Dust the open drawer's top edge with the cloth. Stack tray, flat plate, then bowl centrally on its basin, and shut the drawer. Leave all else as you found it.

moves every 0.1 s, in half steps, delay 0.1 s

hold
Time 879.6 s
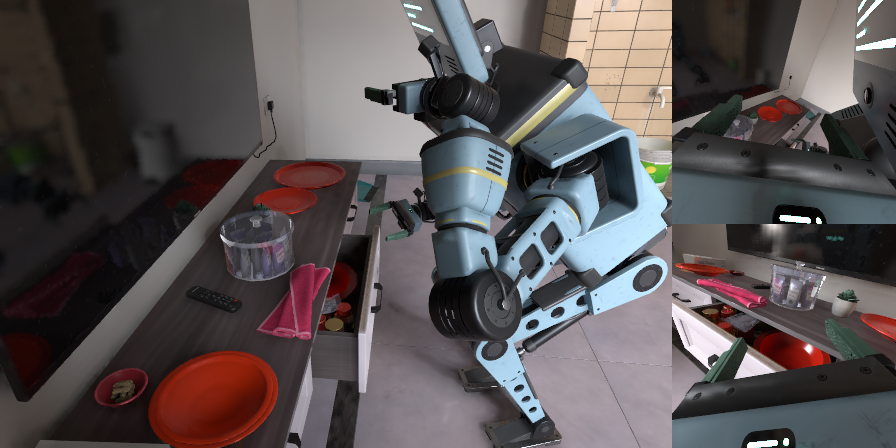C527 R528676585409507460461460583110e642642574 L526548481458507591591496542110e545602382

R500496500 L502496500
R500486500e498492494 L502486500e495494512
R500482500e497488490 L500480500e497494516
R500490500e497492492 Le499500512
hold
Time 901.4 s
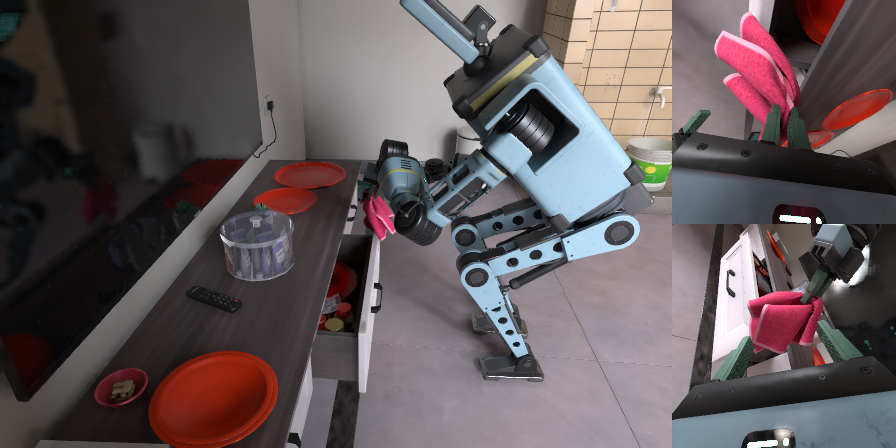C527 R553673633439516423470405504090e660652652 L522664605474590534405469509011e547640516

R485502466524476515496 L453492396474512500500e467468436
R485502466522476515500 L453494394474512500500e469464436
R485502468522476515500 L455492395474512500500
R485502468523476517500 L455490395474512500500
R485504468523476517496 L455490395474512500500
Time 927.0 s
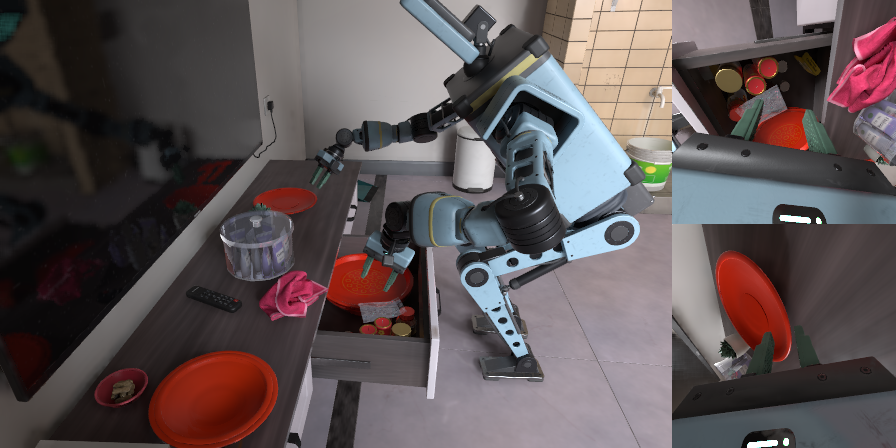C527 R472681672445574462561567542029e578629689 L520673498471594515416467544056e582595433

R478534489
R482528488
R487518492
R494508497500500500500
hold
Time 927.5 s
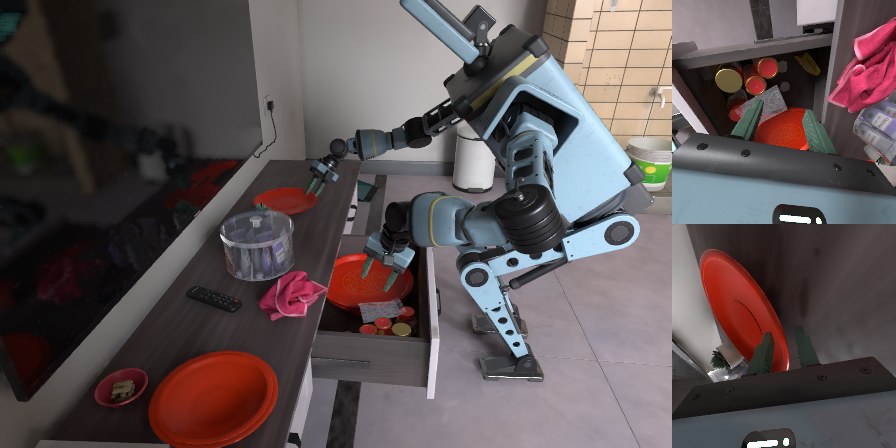C527 R468687670445574462561567542029e573630683 L520673498471594515416467544056e582595433

hold
R500500500500500500471
hold
hold
hold
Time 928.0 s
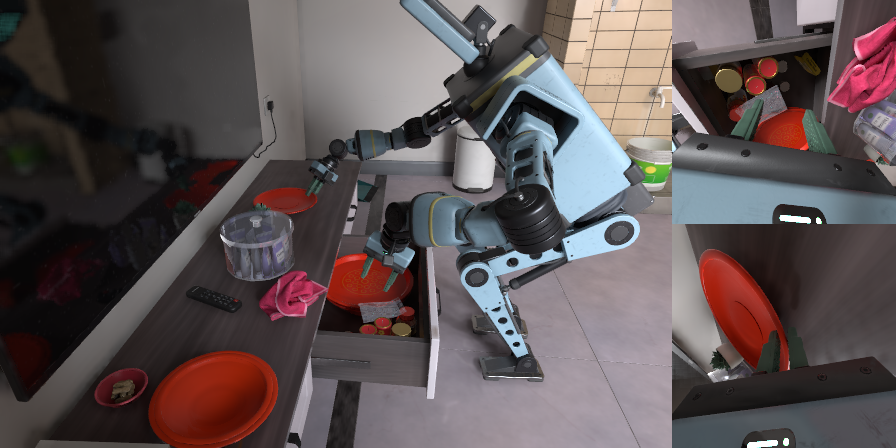C527 R467687670444574462561567542009e573630683 L520673498471594516416467544056e582595433

hold
hold
R495482497496500503500
R489458493493500507500
R485440492493500509500
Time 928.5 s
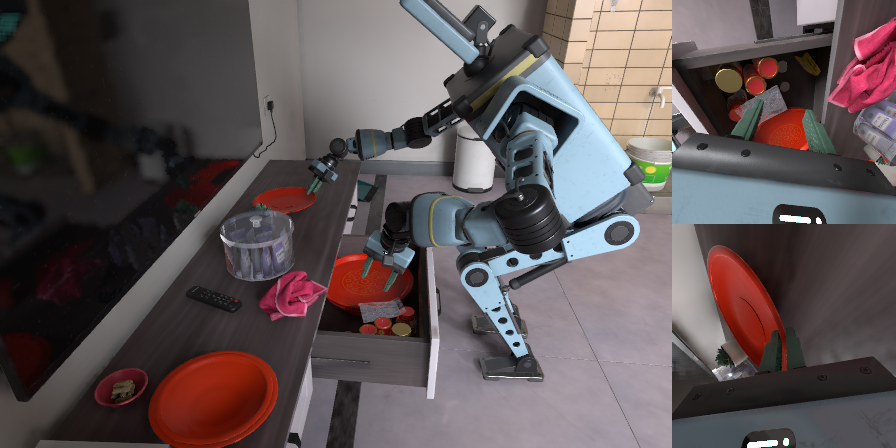C527 R466682669442571460558571540007e574630684 L520673498471594516416467544056e582595433

R489438491495500509500
R495442497497500505500
R500446502
R502468502498500502500
R502490500
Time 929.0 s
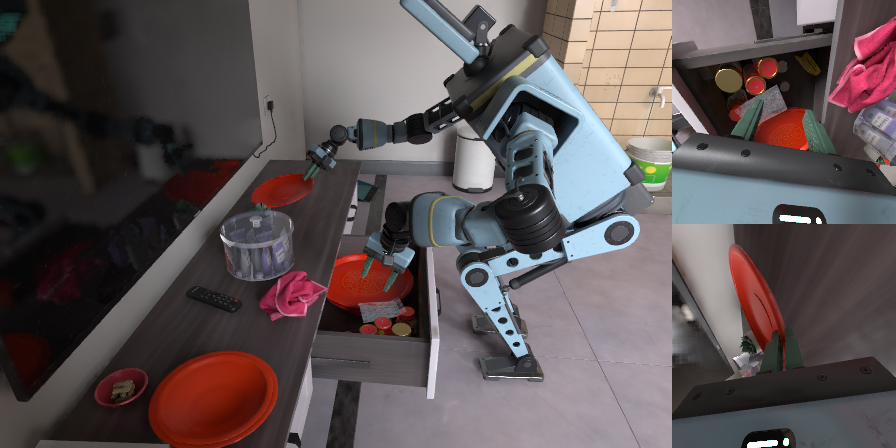C527 R465669668439567458555574538006e576627688 L520673498471594516416467544056e582595433

hold
hold
R529500494
R563500485500498500500
R588500480500494502500
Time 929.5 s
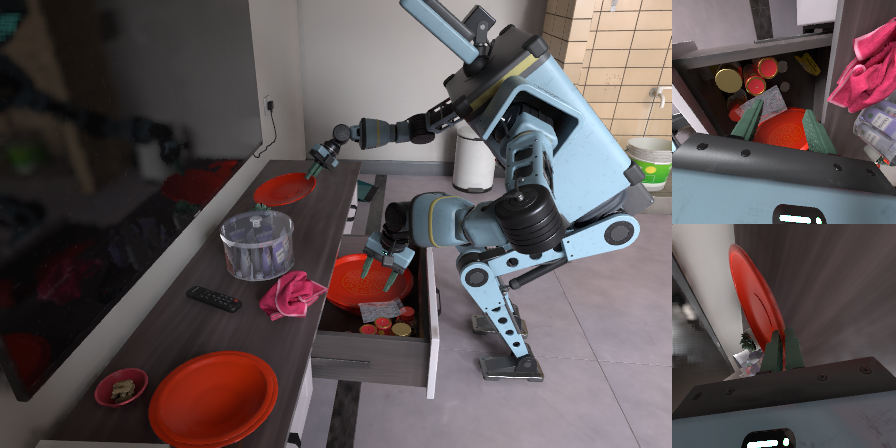C527 R472669667439567458555574538006e583629692 L520673498471594516416467544056e582595433

R601498470498492502500e590500550
R606500463498492500500
R605502457498492500500
R602502451498492500500
R602502447498492500500
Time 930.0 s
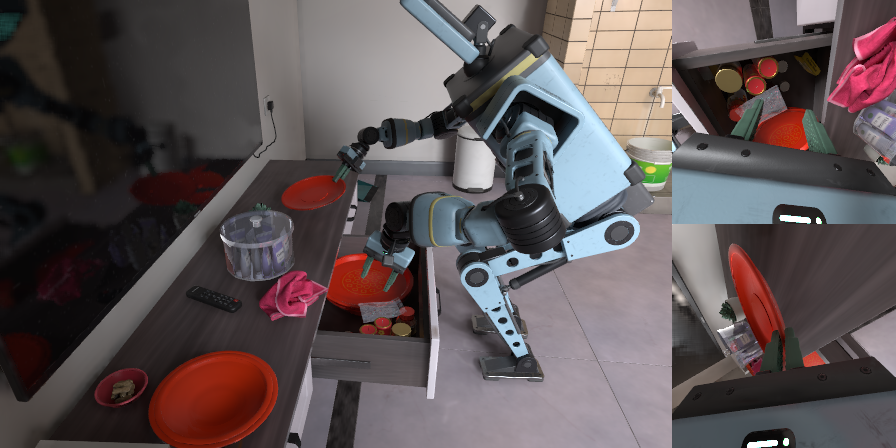C527 R502669655442566453552575542006e606627704 L520673498471594516416467544056e582595433

R599502446498490502500
R597504442498490502500 L497500496
R594506438498492500500 L483500476501494504500
R592508435498492500500 L465500450503486510497
R589510431498490500500 L451502428506480513500
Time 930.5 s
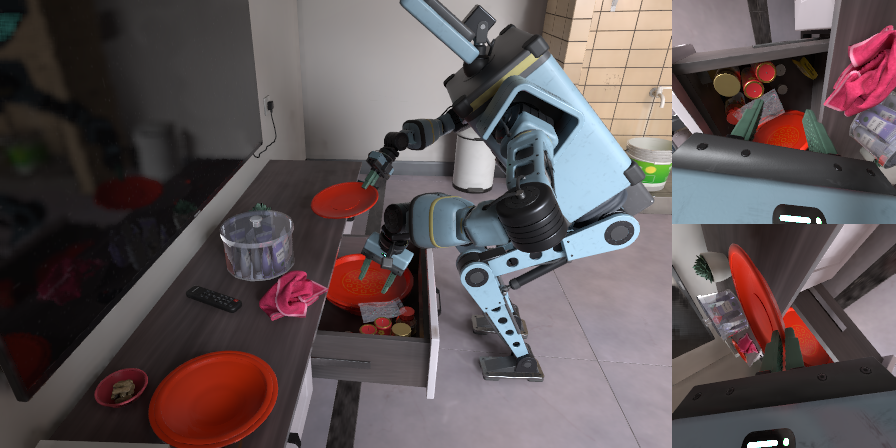C527 R526670640444565449548576544006e622623708 L516673493467593515416464539054e583593432

R587514429500492500500 L444502415506476517497
R582518426500494500500 L437502410507474519500
R578522422500494498500 L437502408507476519500
R569530418501494496500 L436500406505476520500
R556540413503498495500e538576428 L438500408503474518496
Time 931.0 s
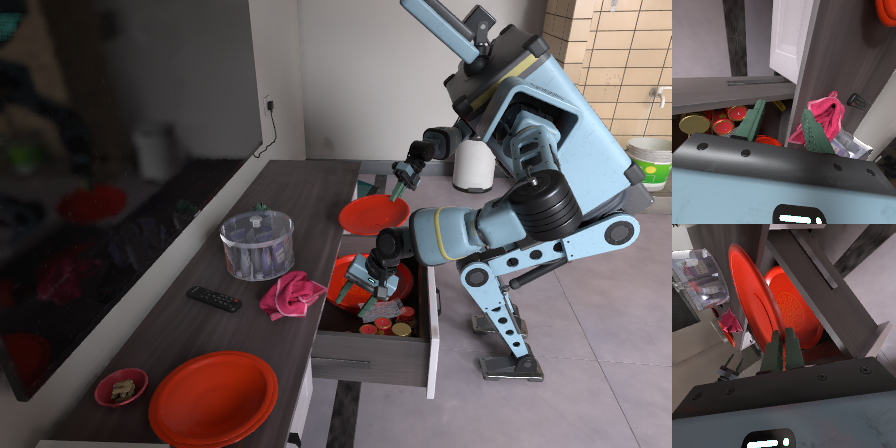C527 R548676620449567446546575548006e633631701 L500674468449585511417448518051e586588431

R532552413505502495500 L439500408503474518500
R512560413507506493500 L438500406503474520500
R491560422507508493500 L438502406501474520500
R474554433507510493500 L438502406499474518496
R462548443505510493500 L438502406499476518500e481532511
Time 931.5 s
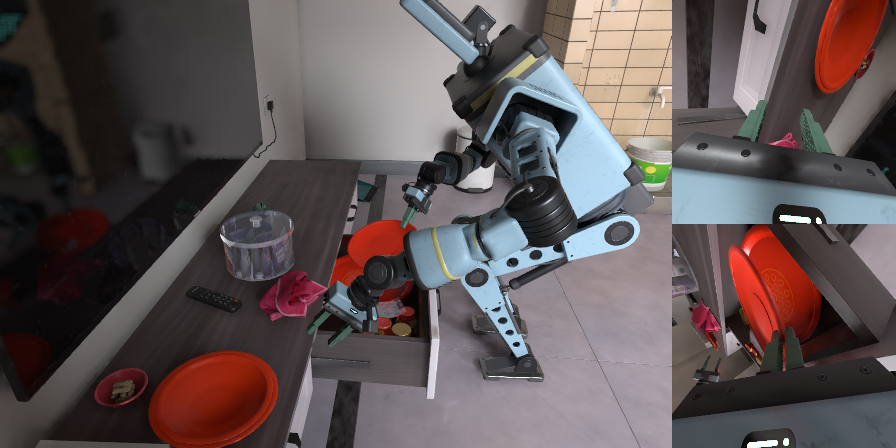C527 R548692596450574454555568549006e635653675 L481674440433574496426433496043e584593432

R459542449505510495500 L439502410499476518500e474534514
R459536455503510495500 L446508431498482514500e474540518
R463530465501508496500 L457514456497488508500
R479518481502504498500 L475510479499494504500
L491504495
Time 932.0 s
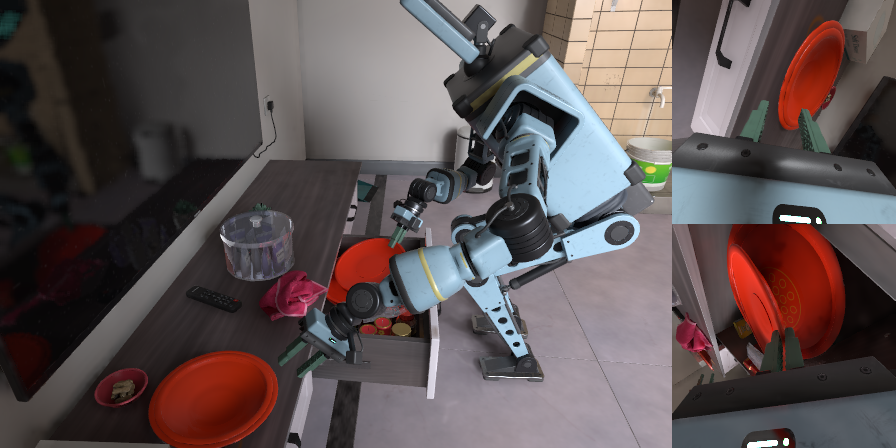C527 R540700587450577460560564548006e627660658 L471677427427567487434426488043e578602436

R500498500
hold
R498502500
R490510499
R482520499
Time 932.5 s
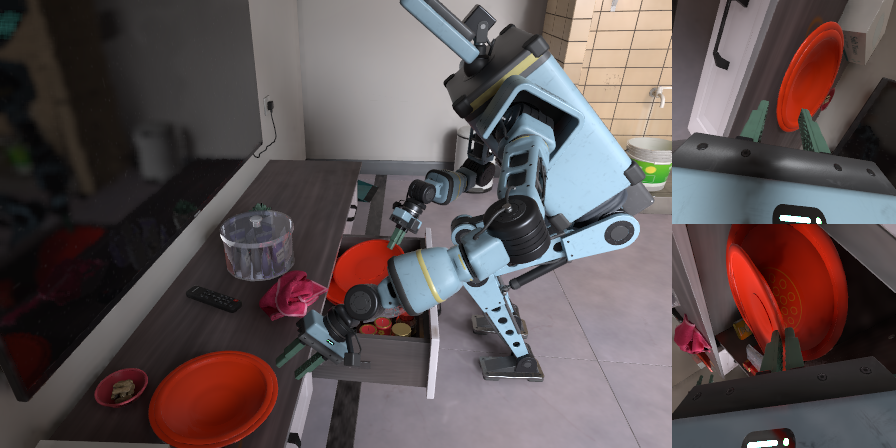C527 R538702587450577460560564548006e627660658 L471677427427567487434426488043e578602436

R482524499502502498500
R488526502505502495500
R499526506510500488500
R510528511516500482500e481506482
R511528509515500480500e481506478
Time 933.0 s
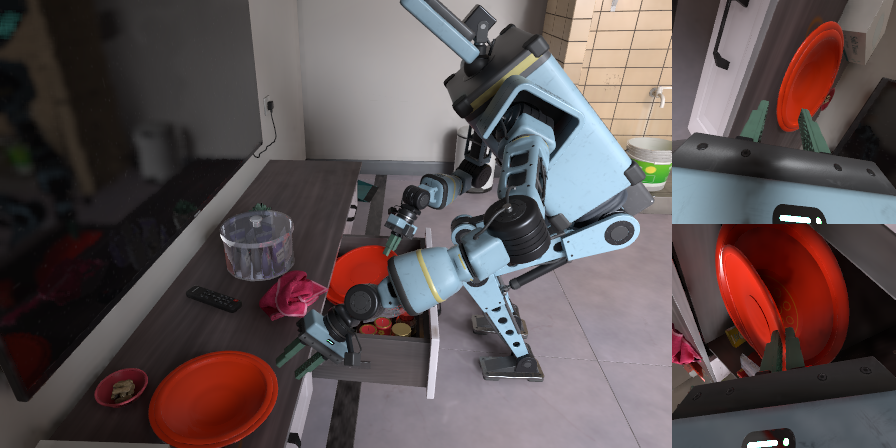C527 R537708588457584466566555552007e622661655 L471677427427567487434426488043e578602436

R511528509515500480500
R509528509515500480500
R511532509517500477500
R509536507517500477500
R509534505513500480500
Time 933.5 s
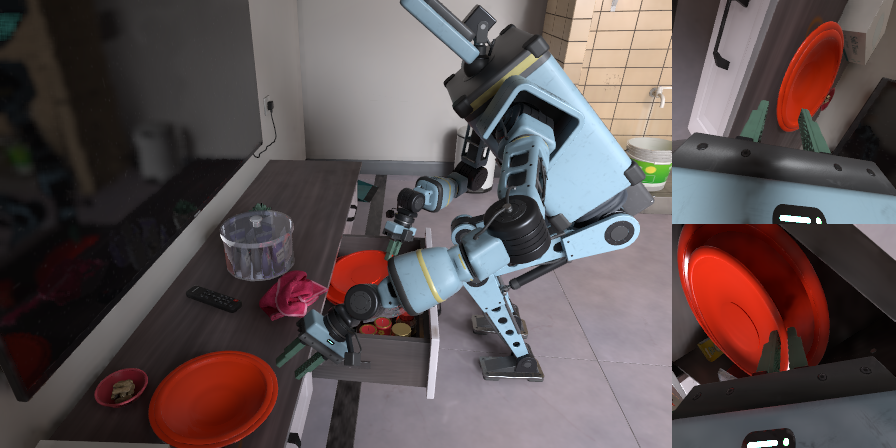C527 R539714590468592476572540557013e617662651 L471677427427567487434426488043e578602436

R507524505510500486500
R504512501507500491517
R502506502
hold
hold
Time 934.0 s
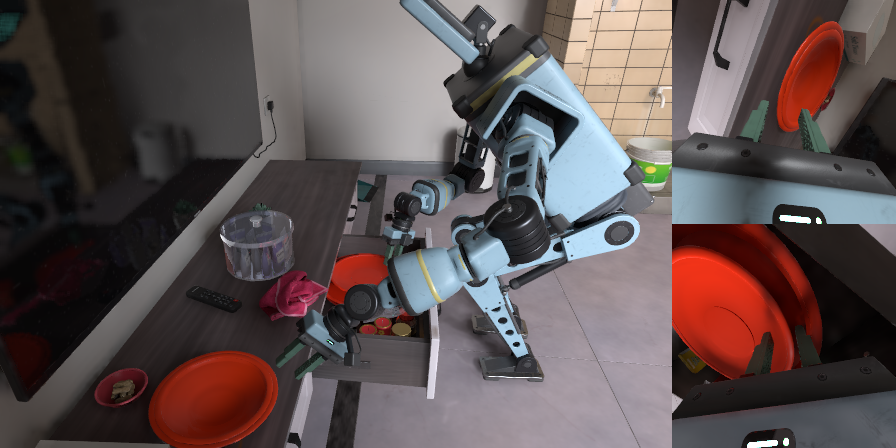C527 R540718590474594480574533559032e615662650 L471677427427567487434426488043e578602436

hold
hold
R507476505 L481518493
R514452510 L464536485500498502500
R517438520 L458542488
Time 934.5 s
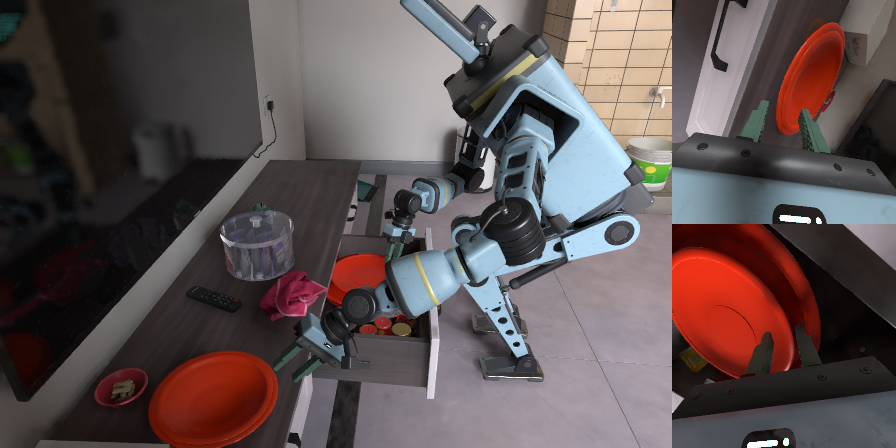C527 R542711592474595480574533559032e616661651 L466682425427567487434426488043e574606439

R518434530500502500500 L460534487
R519434548500504500500 L464526491
R519436566500504500500e525490545 L471522494
R519444580500506500500 L483512496
R520452586500506500500 L494504497500500500460
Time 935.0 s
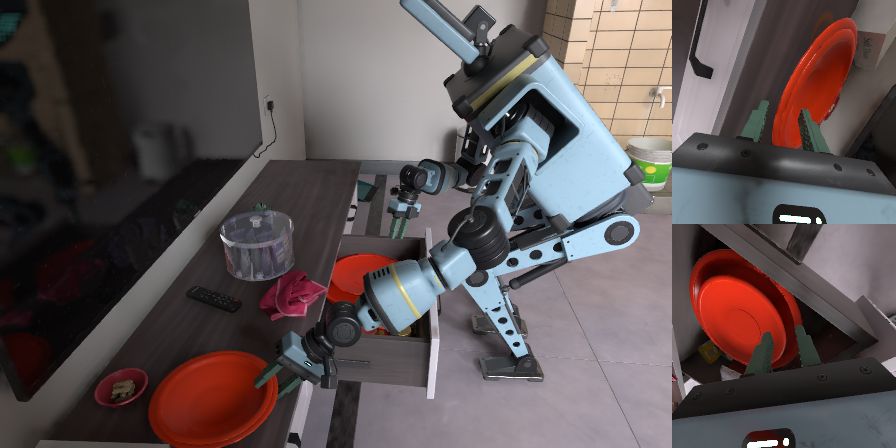C527 R547695606473594481576533556032e622659663 L459687423427567487434426488043e564612446

R519462590500506500500 L498504498500500500460
R519470594500506500500 L498504500500500500461
R520476596500506500500e540460567
R519480592e541458563 L502500500
R517486578502504500500
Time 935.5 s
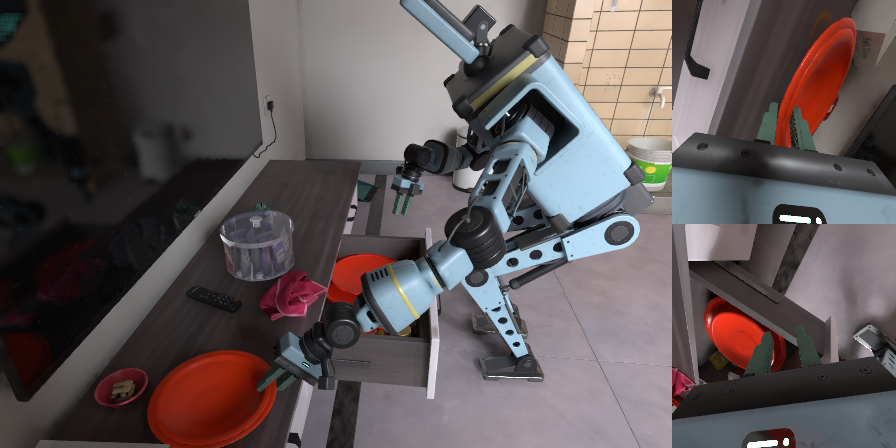C527 R552686634472594482579533552032e632649682 L458687423426566487435425488018e564612447

R512492559
R504496532500502500500
hold
hold
hold
hold
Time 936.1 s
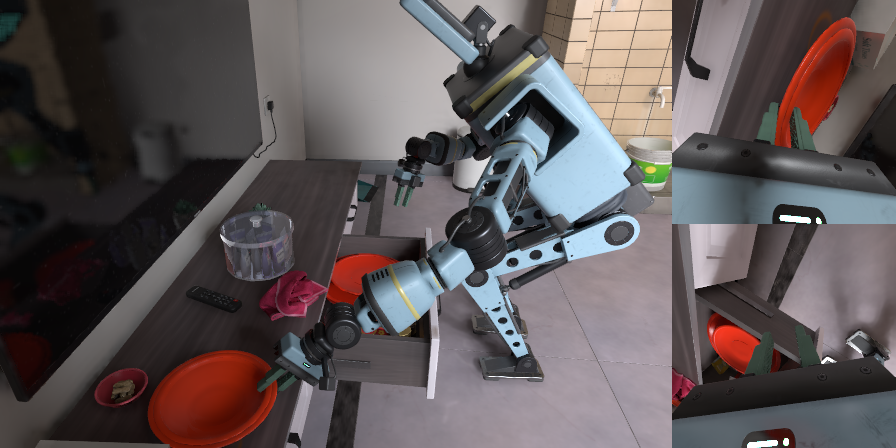C527 R554685640472594482580533551032e635644687 L459687423426566487435425488018e564612447

L500480500499498506500
L496456501496500517500
L494440501497500521500
L490436501497500521500
L492432499497500519500
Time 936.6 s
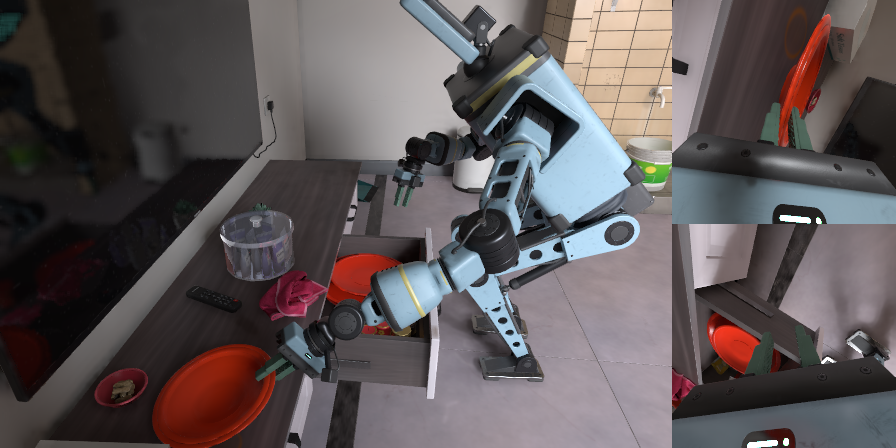C527 R554686640472594482580533551032e635644687 L457676423417554484447416490011e571613443

L494430499498500516500
L500432498497500510500
L504444501
L502468502
L500490502500500502500
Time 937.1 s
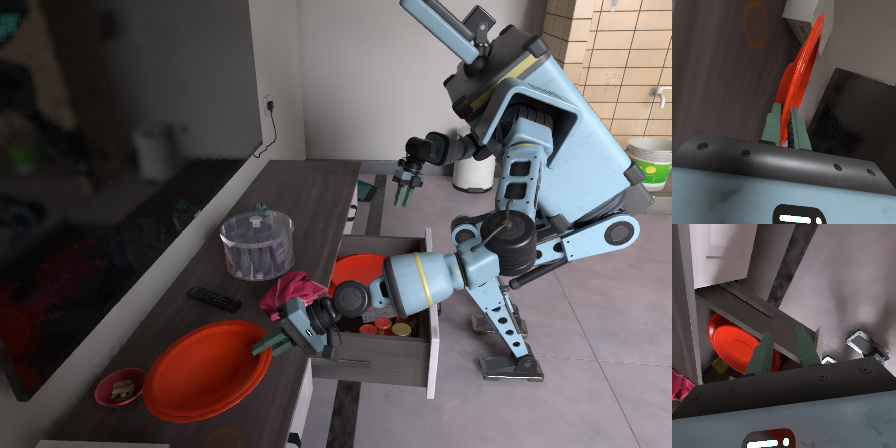C527 R554685640472594483580533551032e635644687 L457661423414548484453412491011e577611439

hold
hold
L511496507501504492500
L522492515501508482500
L533484522503512475500
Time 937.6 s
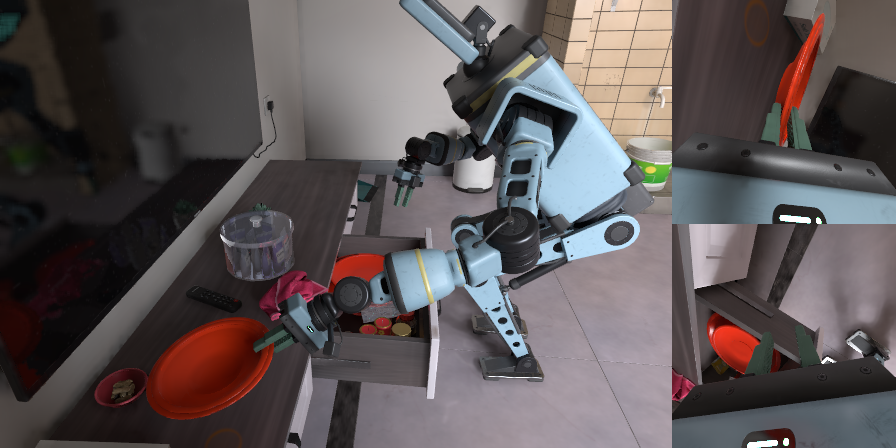C527 R553685640472594483580533551032e635644687 L459660424416553486448415492011e578605437

L544486528504514469500
L551482531503516467500
L556480537502518469500
L563474544502522471500
L571468548500526474500
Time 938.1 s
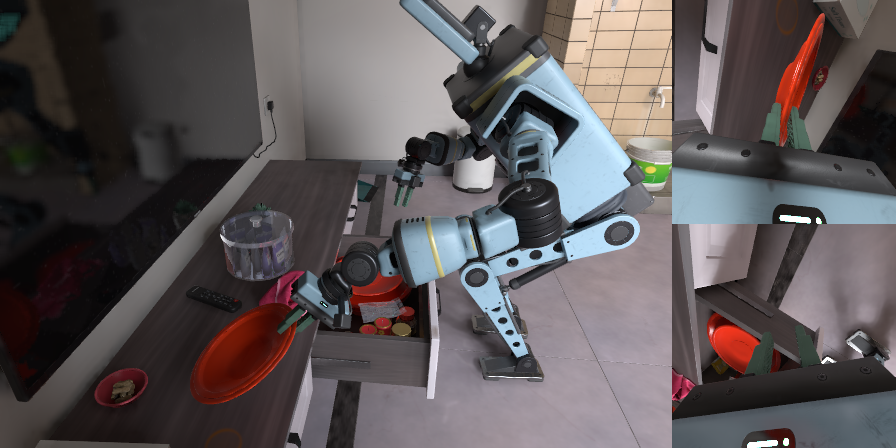C527 R553686640472594483580533551032e635644687 L473655434434575500425434500011e583589432

L581464555499530480500
L585464561498530486500
L588468564499532494500e548416495
R502500498500500500497 L588472566500534498500e549420501
R509500489504492499500 L588476566500534502500e551430505
